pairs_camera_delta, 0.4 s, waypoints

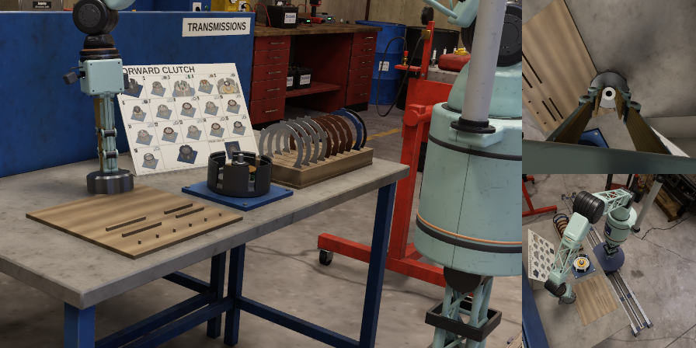R -362 -30 1758, 4 98 18, -39 -15 91, 31. Camera 535, 8 -96 -27

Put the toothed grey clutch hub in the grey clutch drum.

position x=+39 y=-43 z=-4 rotation rx=+0.6 ry=+0.5 rz=+1.1 grip=-8
